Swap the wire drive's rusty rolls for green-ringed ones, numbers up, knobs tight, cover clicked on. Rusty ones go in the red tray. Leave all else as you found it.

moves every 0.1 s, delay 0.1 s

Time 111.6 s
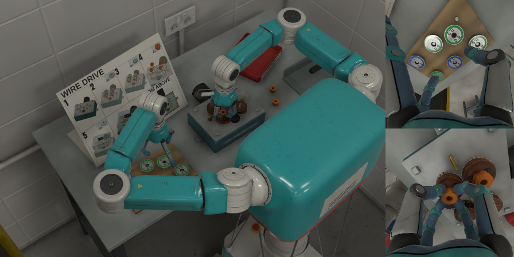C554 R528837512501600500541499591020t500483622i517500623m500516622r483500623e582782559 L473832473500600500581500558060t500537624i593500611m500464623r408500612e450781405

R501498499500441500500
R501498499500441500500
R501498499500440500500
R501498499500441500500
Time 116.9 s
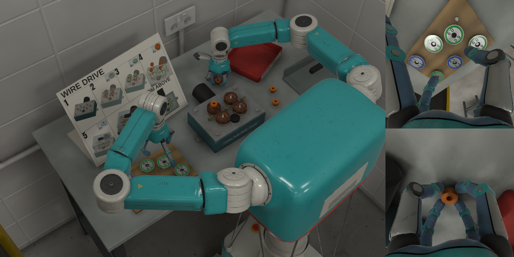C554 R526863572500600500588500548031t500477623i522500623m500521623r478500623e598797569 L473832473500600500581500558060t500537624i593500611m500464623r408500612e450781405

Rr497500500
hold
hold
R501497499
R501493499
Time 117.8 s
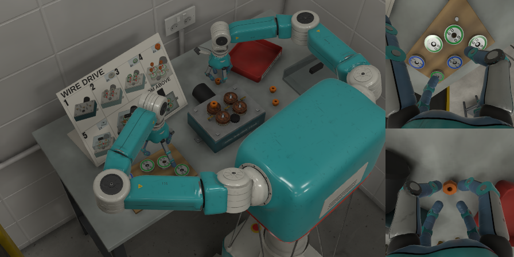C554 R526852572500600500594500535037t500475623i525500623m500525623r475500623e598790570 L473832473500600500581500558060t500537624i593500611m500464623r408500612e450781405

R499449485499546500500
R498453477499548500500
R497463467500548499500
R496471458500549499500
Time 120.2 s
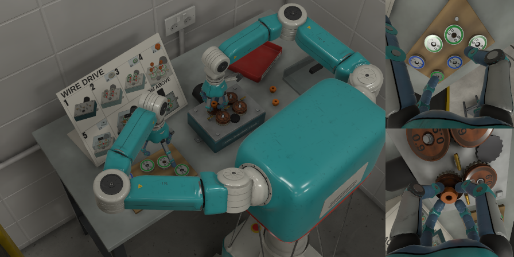C554 R520838522499600500470499405027t500480623i519500624m500520623r481500623e583777559 L473832473500600500581500558060t500537624i593500611m500464623r408500612e450781405

R501499499501443500500i499500500m500496501
R500498499501442500500i500500499m500496500r501500499
R500498499500441500500m500495500
R500499500500441500500t500501500i496500499m500498499r503500499
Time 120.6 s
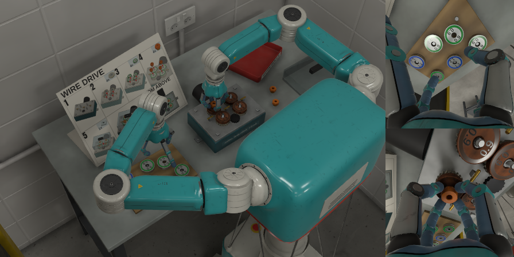C554 R520838522500600500552499415025t500478623i520500624m500517624r482500623e582779559 L473832473500600500581500558060t500537624i593500611m500464623r408500612e450781405

R501499500500442501500t500509497i485500494m500488494r514500494
R500498500500442501500t500516492i474500486m500477486r523500487
R500498500500442501500t500519489i468500480m500471480r528500481
R499498500501442501500m500472482r527500482
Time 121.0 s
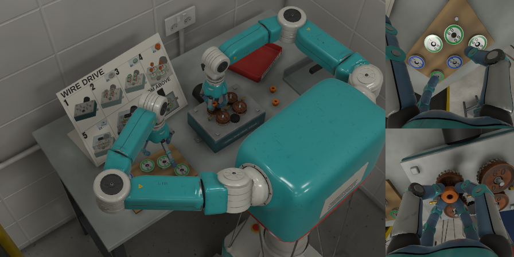C554 R520838522501600499599499483020t500481622i520500624m500515623r486500622e582780559 L473832473500600500581500558060t500537624i593500611m500464623r408500612e450781405

R499498501501442501500m500473482r526500483
R498498500500441501500
R498498500500442501500
R497498499500442501500
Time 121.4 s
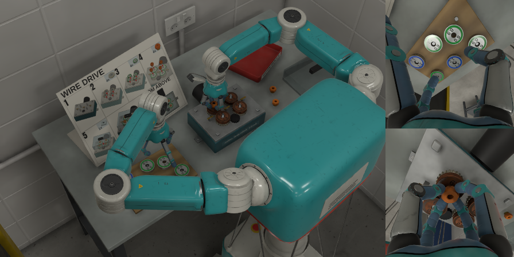C554 R521838522501600500577499564020t500482622i519500624m500515623r486500622e583781560 L473832473500600500581500558060t500537624i593500611m500464623r408500612e450781405

R497498498500442500500
R497498498500441500500
R497498497499441501500
R497498497499441501500
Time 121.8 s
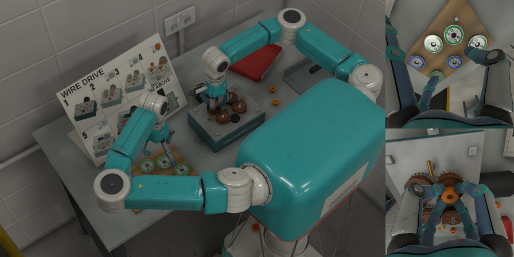C554 R521838523501600501502499600020t500482622i519500624m500515623r486500622e583782560 L473832474500600500581500558060t500537624i593500611m500464623r408500612e450781405

R498498496499442501500
R498498495500441500500
R499498495500441500500
R499497495500441500500
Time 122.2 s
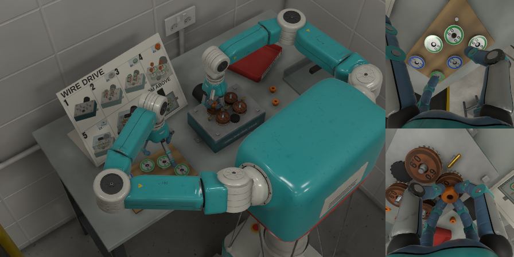C554 R520838523500600501426500568020t500481622i519500624m500515623r486500622e583783560 L473832474500600500581500558060t500537624i593500611m500464623r408500612e450781405

R500498495499441500500
R501498495499442500500
R502497495500442500500m501474483
R502498495500446500500
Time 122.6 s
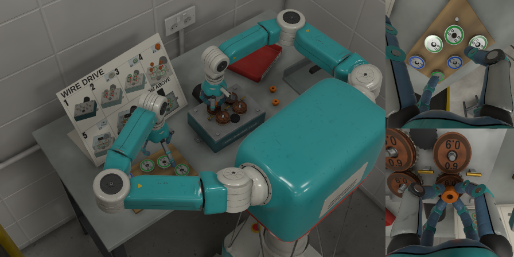C554 R519838523500600500401500488020t500481622i519500624m500515623r486500622e583784560 L473832474500600500581500558060t500537624i593500611m500464623r408500612e450781405

R502498496500465500500
hold
hold
hold
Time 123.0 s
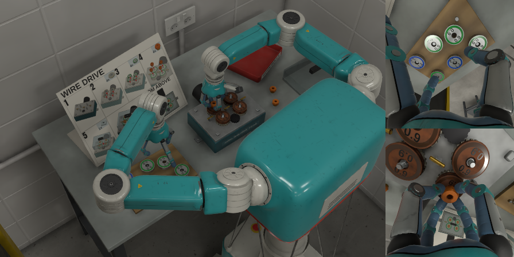C554 R519838523499600500409500458020t500481622i519500624m500514623r486500622e582784560 L473832474500600500581500558060t500537624i593500611m500464623r408500612e450781405

R501498499500500500500
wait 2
Ri469500480m501475484
R501499499500500500500
Rm501475484
Rm501475484
Rm501475484
R501498499t500513494i477500487m501482490r519500489
R502498498500501500500t500504498i493500497m500494497r506500497
R503498497500505500500t500499500i501500500m500501500r499500500
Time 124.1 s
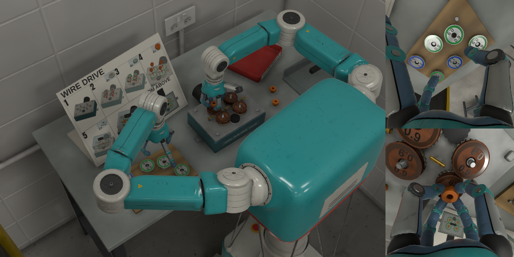C554 R519838523499600500409500458020t500481622i519500624m500515623r486500622e582784560 L473832473500600500581500558060t500537624i593500611m500464623r408500612e450781405

R503498497500513500500t500498500i502500500m500502500r498500500
R503498497500524499500t500497500i503500500m500502500r498500500
R502498498500540499500t500496500i504500500m500503499r498500499
R502499499500553500500t500498500
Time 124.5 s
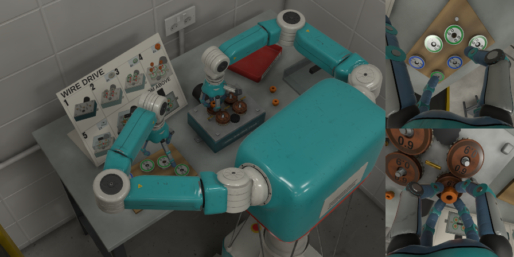C554 R520838522500600500401500484027t500478622i522500624m500518623r480500624e582783559 L473832473500600500581500558060t500537624i593500611m500464623r408500612e450781405

R501499499500558500500t500501500m500502499
R501498500500559500500m500501500r501500499
R500498500500560500500
R500498500500559500500
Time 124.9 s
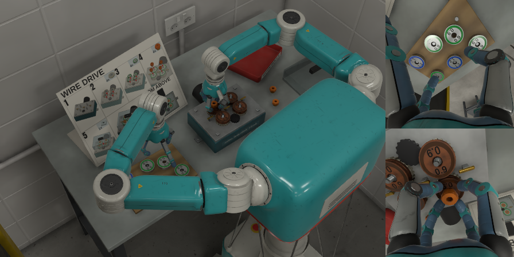C554 R520838522500600500423500564030t500478622i524500624m500521623r480500622e582783559 L473832473500600500581500558060t500537624i593500611m500464623r408500612e450781405

R501498499500559500500m500499500
R501499499500559500500
R501499499500559500500
R500499500500559500500
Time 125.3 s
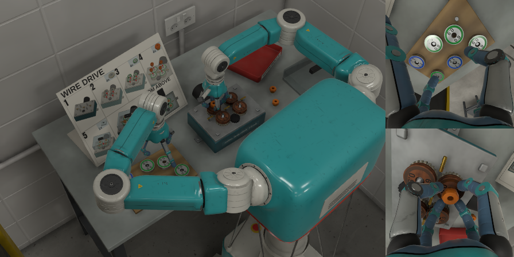C554 R520838522501600500499500600029t500478622i524500624m500520623r480500622e582782559 L473832473500600500581500558060t500537624i593500611m500464623r408500612e450781405

R501498499500559500500
R501498499500560500500
R501499499500560500500
R500499499500559500500
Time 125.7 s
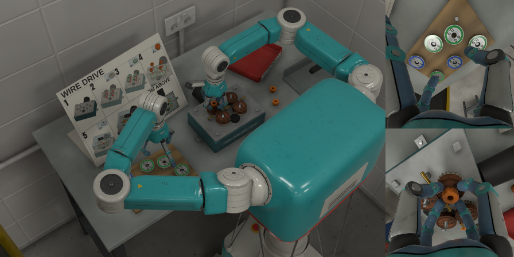C554 R520838522500600500576500565029t500478622i524500624m500520623r480500622e583781559 L473832473500600500581500558060t500537624i593500611m500464623r408500612e450781405

R500498500500559500500t500499500i501500500m500504500r496500501
R500498500500560500500
R501498499500559500500t500499500
R501499499500559500500t500499500i500500499r498500500
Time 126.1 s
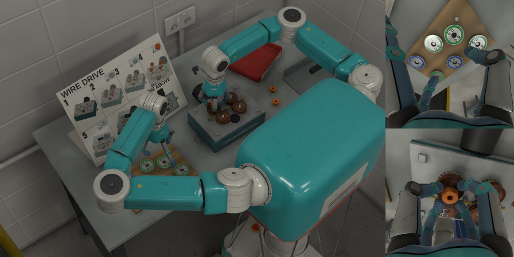C554 R520838522500600500599500483032t500477622i525500624m500523623r477500623e583780560 L473832473500600500581500558060t500537624i593500611m500464623r408500612e450781405

R501499499500559500500
R501499499500559500500t500499500m500501500r499500500
R500498499500559500500
R500498499499559500500e499500500
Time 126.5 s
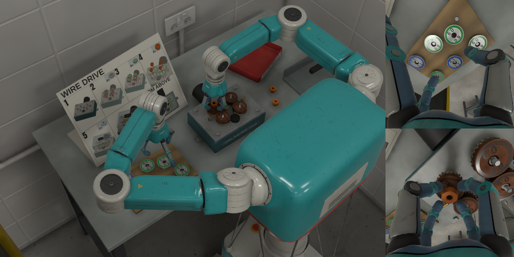C554 R520838522500600500550500414035t500476622i525500623m500524623r476500623e583778559 L473832473500600500581500558060t500537624i593500611m500464623r408500612e450781405

R501499499499559500500
R501499500500553499500
R500498500500533499500
R500498499500512500500
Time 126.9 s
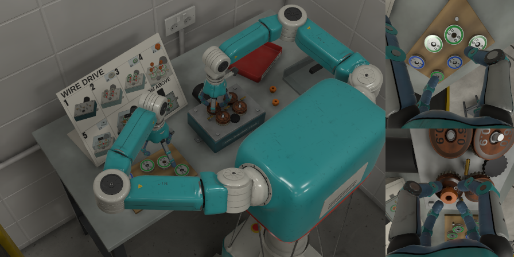C554 R520838522500600500474500404035t500476622i525500623m500525623r476500623e583778559 L473832473500600500581500558060t500537624i593500611m500464623r408500612e450781405

hold
hold
R501499500500498500500t500503500i496500500m500496500r504500500
R501500500500496500500
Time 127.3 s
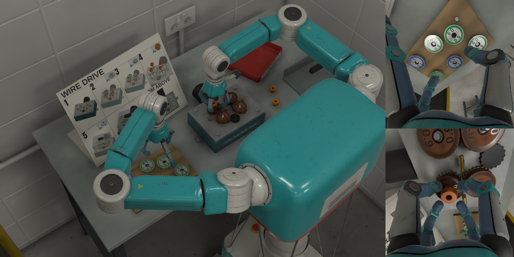C554 R520838522500600500470500405035t500476622i525500623m500525623r476500623e583778559 L473832473500600500581500558060t500537624i593500611m500464623r408500612e450781405

R501500499500488500500t500503500i496500500m500496500r504500500
R501499499500477500500t500503500i495500500m500496500r504500500
R500498499500461500500t500503500m500496500r504500500
R500498499500449501500t500499500i495500500m500496500r505500500
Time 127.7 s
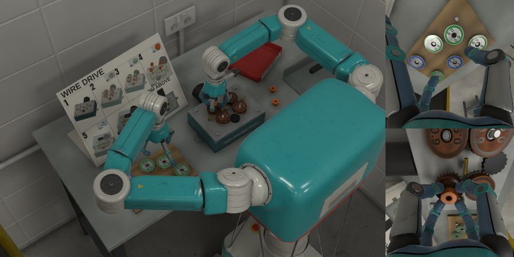C554 R520838522500600500495500400027t500480623i520500623m500520623r480500623e583779559 L473832473500600500581500558060t500537624i593500611m500464623r408500612e450781405

R501499499500443501500i499500500m500496500r505500500
R501499499501440500500t500498500m500495500r500500499
R501499500501441500500t500503499i493500497m500495498r506500497
R500499500500441500500t500511496i482500491m500485492r517500491
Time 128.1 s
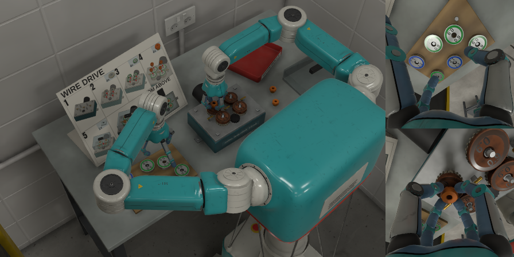C554 R520838522500600500571500430025t500478623i520500624m500517624r482500623e583780559 L473832473500600500581500558060t500537624i593500611m500464623r408500612e450781405

R500498501500440501500t500517492i473500485m500477485r525500486
R499498500500441501500t500519490i470500481m500474482r528500482
R499498500500441501500r526500483
R499498500500440501500m500475484
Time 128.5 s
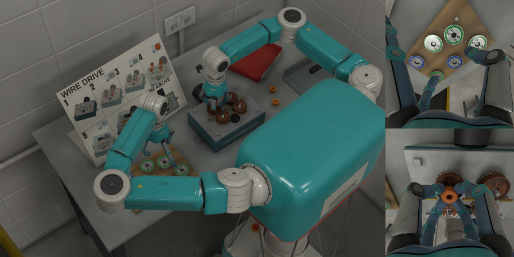C554 R521838522501600500600499509020t500481622i518500623m500515622r485500622e583782560 L473832473500600500581500558060t500537624i593500611m500464623r408500612e450781405

R498498500500440501500
R498498499500441501500
R498498498500441501500
R498498498500441501500
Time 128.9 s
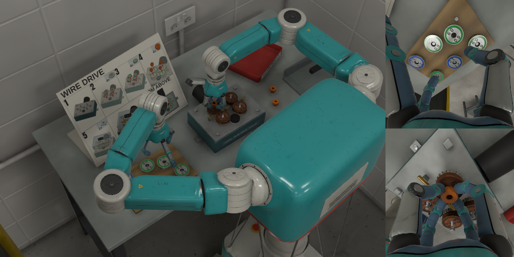C554 R521838523501600500557500582020t500481622i518500623m500515622r485500622e583782560 L473832473500600500581500558060t500537624i593500611m500464623r408500612e450781405

R498498497500440500500
R498497497500440500500
R499497496500440500500
R500498496500441501500
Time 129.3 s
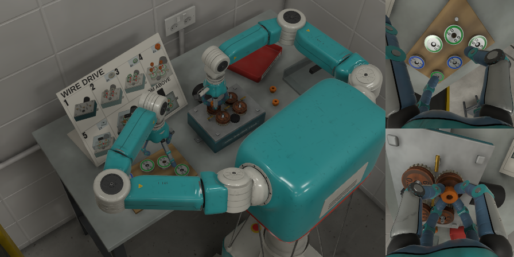C554 R520838523501600501473500596020t500481622i518500623m500515622r485500622e583783560 L473832474500600500581500558060t500537624i593500611m500464623r408500612e450781405

R500498496499441501500
R501497496500440500500
R501498496500440500500m501476484
R502498496500440500500
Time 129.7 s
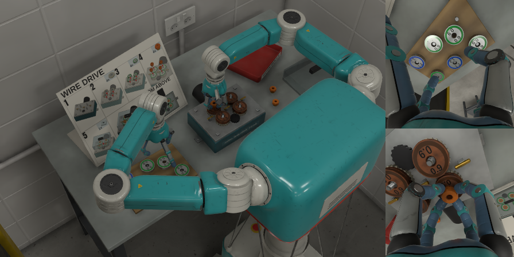C554 R520838523500600501409499542020t500481622i518500623m500515622r485500622e583784560 L473832474500600500581500558060t500537624i593500611m500464623r408500612e450781405

R502497496500440500500
R503498496500444500500
R503498497500465500500i470501481m501476485r526501483
R503498498500487499500
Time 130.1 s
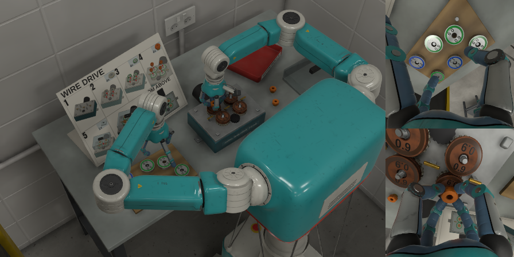C554 R519838523499600500407499463020t500481622i518500623m500515622r485500622e583784560 L473832474500600500581500558060t500537624i593500611m500464623r408500612e450781405

hold
hold
R501498499500500500500
Ri471501481m501476485r526501483
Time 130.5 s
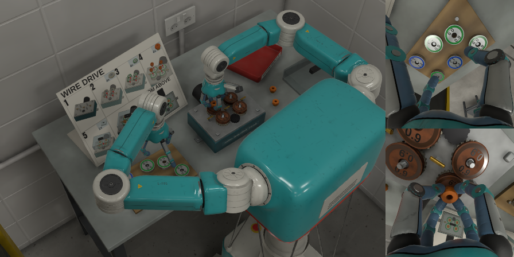C554 R519838523500600500409500457020t500481622i518500623m500514622r485500622e582784559 L473832473500600500581500558060t500537624i593500611m500464623r408500612e450781405

Rt500518490i471501481m501477485r526501483
Ri471501481m501477485r526501483
Rt500516492i474501485m501480489r522501487
R502498499500501500500t500507497i488500495m501491496r510500495
R503498498500503500500t500499500i501500500m500501500r499500500
R503498498500511500500t500498500i502500500m500501500r499500500
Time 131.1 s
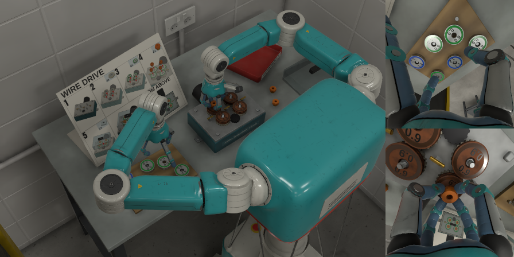C554 R519838523500600500409500459023t500480622i519500623m500516623r483500623e582784560 L473832473500600500581500558060t500537624i593500611m500464623r408500612e450781405

R503498498500521500500t500497500i503500500m500502500r498500500
R503498498500536500500t500497500i504500500m500502499r498500499
R502499499500550500500t500498500i503500500m500502499
R501499500500557500500t500501500
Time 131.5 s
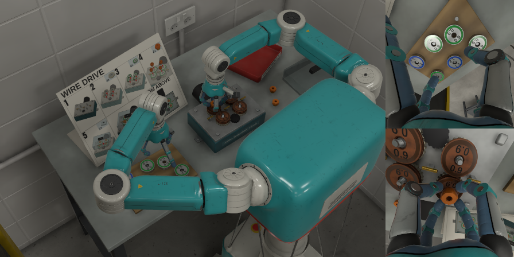C554 R520837522500600500400500508030t500477623i523500623m500520623r479500623e583784560 L473832473500600500581500558060t500537624i593500611m500464623r408500612e450781405

R500499500500558500500t500501500
R500498500500559500500
R501498499500559500500
R501498499500560500500
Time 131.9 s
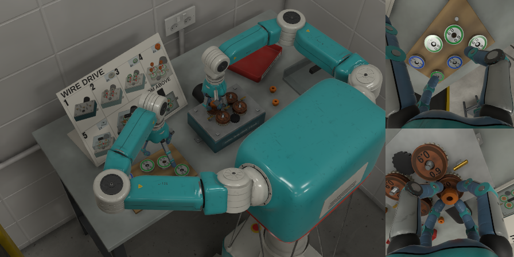C554 R520837522500600500441500581029t500478622i523500623m500520622r480500622e582783560 L473832473500600500581500558060t500537624i593500611m500464623r408500612e450781405

R500499499500560500500
R500499500500559500500m500499500
R501499500500559500500
R501498500500560500500
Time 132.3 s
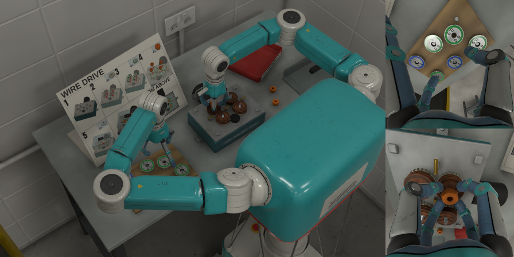C554 R520838522500600500524500597029t500478622i523500623m500520622r480500622e582782560 L473832473500600500581500558060t500537624i593500611m500464623r408500612e450781405

R501498499500560500500i502500500m500503500r497500500
R500499499500559500500t500499501r496500501
R501499499500559500500i501500500
R501499499500559500500m500502501
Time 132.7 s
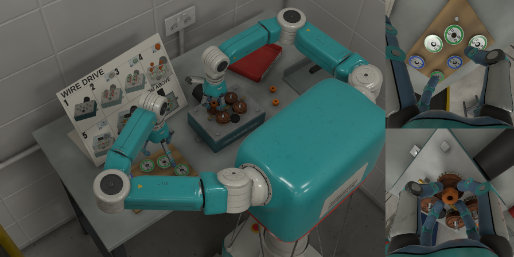C554 R520838522500600500590500543032t500477623i525500623m500522622r477500623e582781559 L473832473500600500581500558060t500537624i593500611m500464623r408500612e450781405

R501498499500559500500t500499500m500502501
R500498499500559500500
R500499500500559500500r499500500
R500499500500560500500
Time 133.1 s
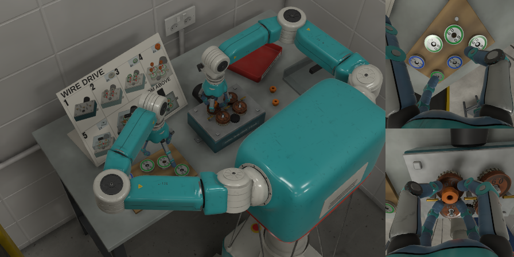C554 R520838522500600500591500459035t500476623i525500623m500524623r476500623e583780559 L473832473500600500581500558060t500537624i593500611m500464623r408500612e450781405

R501498499500559500500e500500500
R501498499500559500500
R501499499500559500500
R500499499500560500500
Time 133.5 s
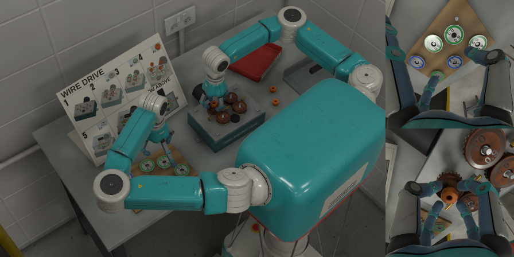C554 R520838522500600500527500404035t500476623i525500623m500524623r475500623e583780560 L473832473500600500581500558060t500537624i593500611m500464623r408500612e450781405

R500499499500558500500
R501499499500540500500
R501498499500517500500
R501498500
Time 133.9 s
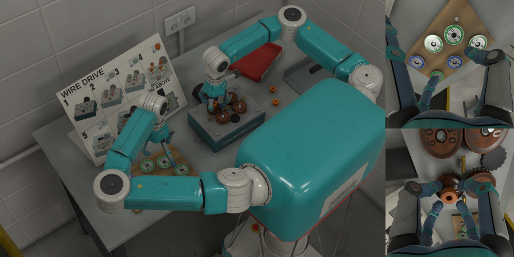C554 R520838522500600500470500405035t500476623i525500623m500524623r475500623e583779559 L473832473500600500581500558060t500537624i593500611m500464623r408500612e450781405

hold
Rt500503500i497500500m500497500r502500500
R501499499500499500500t500505500i494500500m500495500r505500500
R501499499500498500500t500505500m500495500
R500499499500490500500t500505500i494500500m500495500r505500500
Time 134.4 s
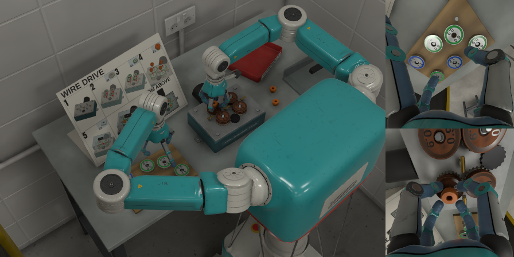C554 R520838522500600500471500404029t500479623i521500624m500521623r478500623e583779559 L473832473500600500581500558060t500537624i593500611m500464623r408500612e450781405

R500499499500479500500t500505500i494500500m500495500r505500500
R500499499500464500500t500500499i494500500m500494500r505500500
R500499499500450500500t500504498i495500497m500495498r504500498
R500499499500443500500t500512494i484500491m500485492r515500492
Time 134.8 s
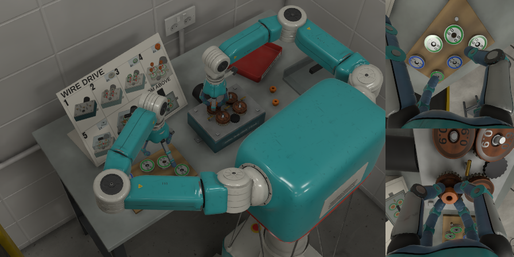C554 R520837522500600500510500401024t500481624i518500625m500518624r481500624e583780559 L473832473500600500581500558060t500537624i593500611m500464623r408500612e450781405

R500499499500441501500t500520490i474500483m500476484r524500485
R500498499500441501500t500521488i471500481m500473482r527500483
R500498499500440500500
R500498499500441500500
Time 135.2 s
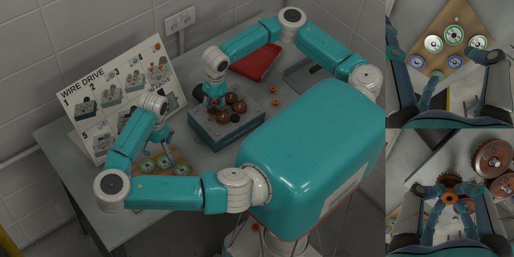C554 R520838522500600500582500443020t500483623i517500623m500516623r483500622e583781560 L473832474500600500581500558060t500537624i593500611m500464623r408500612e450781405

R500497499500441501500
R500497499500441501500
R500498499500440501500
R500498498500440500500
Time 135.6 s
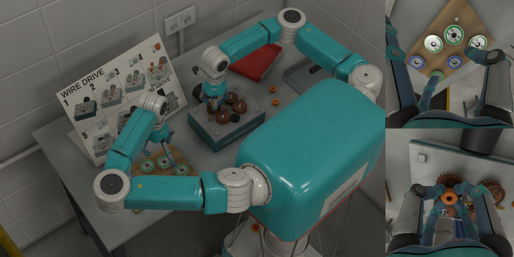C554 R520838523500600500596500527020t500483623i517500623m500516623r483500622e583782560 L473832474500600500581500558060t500537624i593500611m500464623r408500612e450781405

R500497498500441500500
R501497498500441501500
R501498498500440501500
R501498498500440500500
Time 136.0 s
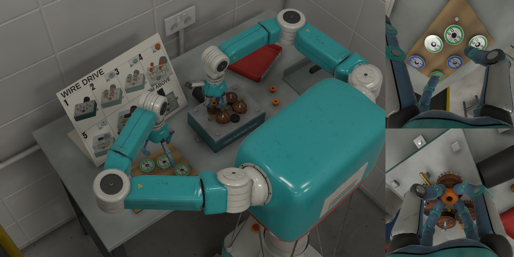C554 R520838523500600500542500591020t500483623i517500623m500516623r483500622e583783560 L473832474500600500581500558060t500537624i593500611m500464623r408500612e450781405

R501497498500440500500
R501497498500441500500
R501497498500440500500
R501497498500441500500
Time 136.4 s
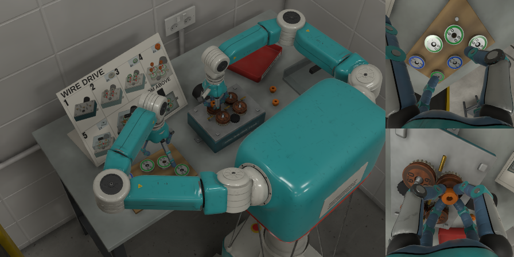C554 R520838523500600500457500590020t500483623i517500623m500516623r483500622e582783560 L473832474500600500581500558060t500537624i593500611m500464623r408500612e450781405

R501497499500441501500
R501498499500441501500
R501498499500440500500t500518490i474499484m501475484r524499486
R501497499501441500500t500517491i476499486m501477486r522499488
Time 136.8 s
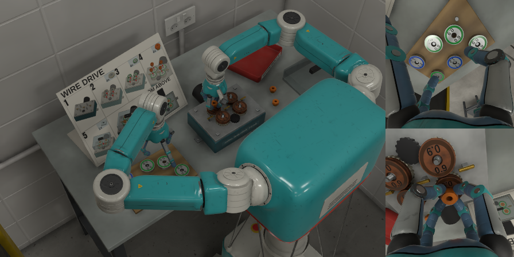C554 R520838523500600500403500525020t500483623i517500623m500516623r483500622e583784560 L473832473500600500581500558060t500537624i593500611m500464623r408500612e450781405

R501497499501442500500t500514493i480499489m501480489r518499490
R501498499500460500500i480499489r518499490
R501498499500484500500i480499489m501480489r519499490
hold
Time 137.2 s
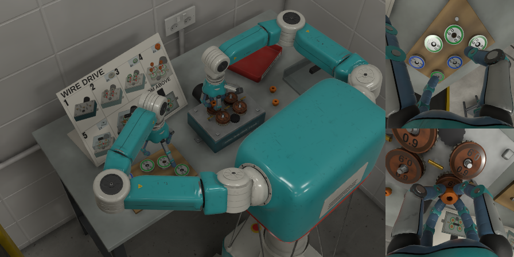C554 R520837522500600500409500459021t500483623i517500623m500516623r483500623e583784560 L473832473500600500581500558060t500537624i593500611m500464623r408500612e450781405

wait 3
R501497499
hold
hold
R501497499500501500500t500509496i487499494m500488494r512499495
R501497499500503500500t500502499i498500499m500498499r502500499
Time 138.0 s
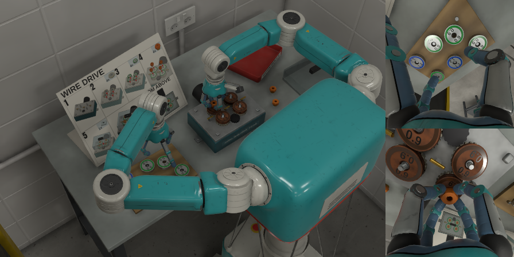C554 R520837522500600500409500458021t500483623i517500623m500517623r483500623e583784560 L473832473500600500581500558060t500537624i593500611m500464623r408500612e450781405

R501497499500512500500t500499500i501500500m500501500r499500500
R501498499500523500500t500498500i502500500m500502500r498500500
R501498499500538500500t500497500i503500500m500503500r497500500
R501498500500551500500t500495500i506500500m500506500r495500500
